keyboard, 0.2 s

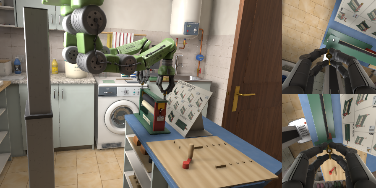R 153 272 1250, -1 100 -2, 99 1 16, 1, tips 18 -10 146, 18 7 146, -18 12 147, -18 -6 146. L 26 271 1523, 0 100 1, 60 1 -80, 1, tips 19 7 147, 18 -11 147, -18 -7 146, -18 11 147. Base. Camera 524, 1 23 97, 100 -6 0

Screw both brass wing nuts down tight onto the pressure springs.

R> thumb 0 -2 0 index 0 2 0 middle 0 2 0 ring 0 -2 -1 L> z2 thumb 0 2 0 index 0 -2 0 middle 0 -2 0 ring 0 2 0
